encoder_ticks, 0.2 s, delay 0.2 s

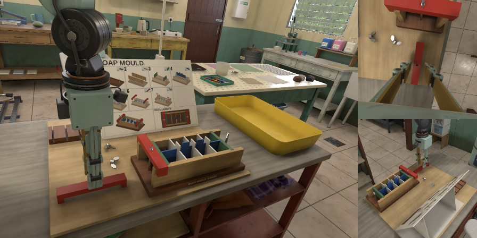R joints 28 37 118 0 25 -29, 618 -311 80, 0 0 -100, 1 -100 0, 44. Torso joints 155. Camera 562 -785 484, 46 77 -45, 88 -46 13
2366,2467,3394,2052,2329,1717,44,155

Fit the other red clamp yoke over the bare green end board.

2365,2482,3396,2048,2314,1725,44,155
